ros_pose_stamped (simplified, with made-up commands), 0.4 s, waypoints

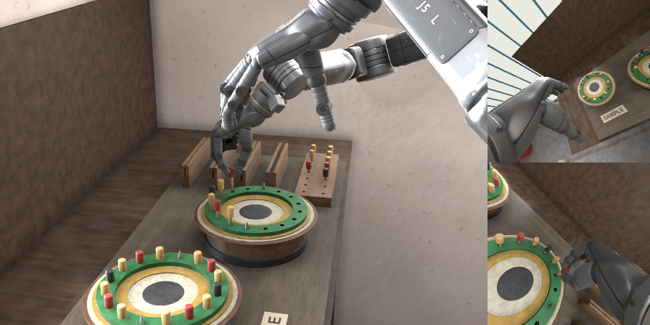R 557 -102 140, 3 0 -100, 99 13 3, 6, tips 15 34 124, 24 55 125, 6 54 126, -10 41 61, -22 40 55. L 414 319 394, 0 0 -100, -100 5 0, 96, tips 15 12 123, 21 -106 124, 4 -106 125, -13 -107 122, -28 -104 102. Base. Camera 347 998 620, 15 -91 -39, -99 -16 0
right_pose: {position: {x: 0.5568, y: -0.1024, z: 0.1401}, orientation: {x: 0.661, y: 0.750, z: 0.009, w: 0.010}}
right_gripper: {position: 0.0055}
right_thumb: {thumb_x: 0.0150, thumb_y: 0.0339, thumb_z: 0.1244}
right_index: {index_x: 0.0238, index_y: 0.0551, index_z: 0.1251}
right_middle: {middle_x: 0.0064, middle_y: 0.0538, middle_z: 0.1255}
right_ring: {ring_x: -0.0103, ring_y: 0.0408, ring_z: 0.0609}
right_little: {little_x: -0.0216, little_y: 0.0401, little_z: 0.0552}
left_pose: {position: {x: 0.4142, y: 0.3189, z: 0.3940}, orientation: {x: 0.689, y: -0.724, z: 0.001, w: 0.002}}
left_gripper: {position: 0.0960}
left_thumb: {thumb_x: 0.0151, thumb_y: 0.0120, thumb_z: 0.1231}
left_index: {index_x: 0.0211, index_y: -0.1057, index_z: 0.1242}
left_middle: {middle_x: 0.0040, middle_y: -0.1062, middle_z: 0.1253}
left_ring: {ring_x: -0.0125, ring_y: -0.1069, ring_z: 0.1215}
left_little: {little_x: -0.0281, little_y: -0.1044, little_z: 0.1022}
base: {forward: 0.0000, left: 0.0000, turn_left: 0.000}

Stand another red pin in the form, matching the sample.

right_pose: {position: {x: 0.5571, y: -0.1028, z: 0.1245}, orientation: {x: 0.661, y: 0.750, z: 0.010, w: 0.011}}
right_gripper: {position: 0.0000}
right_thumb: {thumb_x: 0.0142, thumb_y: 0.0391, thumb_z: 0.1230}
right_index: {index_x: 0.0228, index_y: 0.0529, index_z: 0.1246}
right_middle: {middle_x: 0.0061, middle_y: 0.0501, middle_z: 0.1238}
right_ring: {ring_x: -0.0105, ring_y: 0.0410, ring_z: 0.0608}
right_little: {little_x: -0.0212, little_y: 0.0400, little_z: 0.0550}
left_pose: {position: {x: 0.4140, y: 0.3189, z: 0.3941}, orientation: {x: 0.689, y: -0.725, z: 0.001, w: 0.001}}
